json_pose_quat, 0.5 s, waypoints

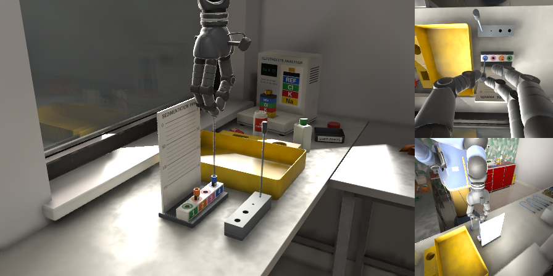R 820 -105 253, -1 -3 -100, 4 100 -3, 13, tips 0 -16 177, 15 26 179, -15 13 177. Camera 357 650 500, 51 -79 -35, -84 -54 -1
{"arm": {"position": [0.820, -0.105, 0.253], "rotation": [0.003, -0.021, -1.000, 0.013], "gripper": 0.013, "thumb": [0.000, -0.016, 0.177], "index": [0.015, 0.026, 0.179], "middle": [-0.015, 0.013, 0.177]}}

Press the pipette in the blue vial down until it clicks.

{"arm": {"position": [0.827, -0.096, 0.280], "rotation": [0.005, -0.021, -0.992, 0.127], "gripper": 0.030, "thumb": [0.000, -0.027, 0.177], "middle": [-0.015, 0.024, 0.178]}}
